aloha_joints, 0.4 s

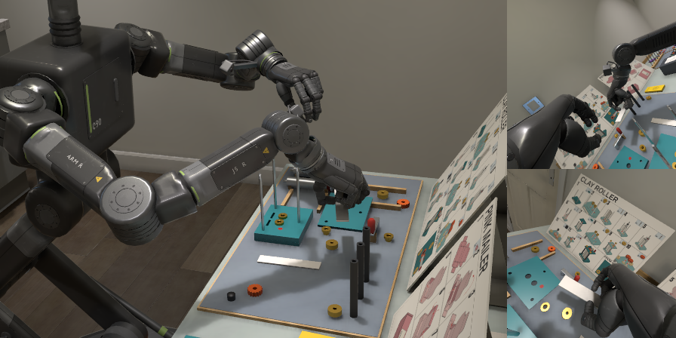R joints 73 23 -57 78 55 -70 33, 629 -59 120, -6 20 -98, 96 28 0, 10, tips 18 29 106, 18 64 108, 6 45 63, -10 42 56, -22 41 51. L joints 58 47 -43 124 45 -55 31, 518 97 235, 45 -32 -83, -68 48 -56, 20, tips 15 -29 124, 24 -64 126, 6 -64 125, -10 -40 66, -21 -39 60. Torso joints 250. Base. Camera 895 -1253 821, -31 84 -45, 94 32 -6
[1.014, 0.818, -0.744, 2.160, 0.787, -0.960, 0.542, 0.21, 0.015, -0.029, 0.124, 0.024, -0.064, 0.126, 0.006, -0.064, 0.125, -0.010, -0.040, 0.066, -0.021, -0.039, 0.060, 1.274, 0.397, -0.994, 1.354, 0.968, -1.226, 0.578, 0.11, 0.018, 0.029, 0.106, 0.018, 0.064, 0.108, 0.006, 0.045, 0.063, -0.010, 0.042, 0.056, -0.022, 0.041, 0.051, 0.250, 0.000, 0.000, 0.000]

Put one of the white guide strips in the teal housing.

[0.879, 0.639, -0.761, 2.190, 0.326, -0.931, 0.719, 0.21, 0.015, -0.029, 0.125, 0.024, -0.064, 0.126, 0.006, -0.064, 0.125, -0.010, -0.040, 0.066, -0.021, -0.039, 0.059, 1.259, 0.356, -0.886, 1.217, 1.302, -1.211, 0.227, 0.00, 0.018, 0.031, 0.105, 0.018, 0.058, 0.106, 0.006, 0.044, 0.064, -0.010, 0.042, 0.056, -0.021, 0.040, 0.052, 0.251, 0.000, 0.000, 0.000]
